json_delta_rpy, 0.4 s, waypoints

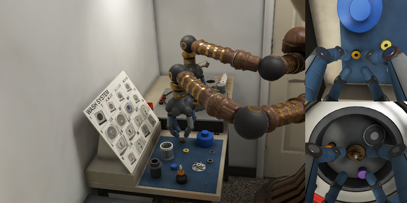R 632 -49 966, -1 -1 -100, 11 99 -1, 65, tips 0 -42 179, 42 0 179, 0 43 179, -42 0 179. L 659 237 920, 0 0 -100, -66 75 0, 36, tips 0 27 179, 28 0 179, 0 -28 178, -28 0 179. Camera 507 1494 1679, 19 -88 -43, -98 -17 -10

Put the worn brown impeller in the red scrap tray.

{"right": {"position": {"x": 4.2, "y": 3.6, "z": -60.9}, "rotation": {"roll": 0.5, "pitch": -0.6, "yaw": -0.5}, "thumb": {"thumb_x": 0.0, "thumb_y": -0.1, "thumb_z": 0.0}, "index": {"index_x": 0.1, "index_y": 0.0, "index_z": -0.1}, "middle": {"middle_x": 0.0, "middle_y": 0.1, "middle_z": -0.1}, "ring": {"ring_x": -0.1, "ring_y": 0.0, "ring_z": -0.1}}, "left": {"position": {"x": 0.0, "y": -0.1, "z": 0.1}, "thumb": {"thumb_x": 0.0, "thumb_y": -0.2, "thumb_z": -0.6}, "index": {"index_x": 0.3, "index_y": 0.0, "index_z": -0.4}, "middle": {"middle_x": 0.0, "middle_y": -0.1, "middle_z": 0.0}, "ring": {"ring_x": -0.1, "ring_y": 0.0, "ring_z": -0.7}}}
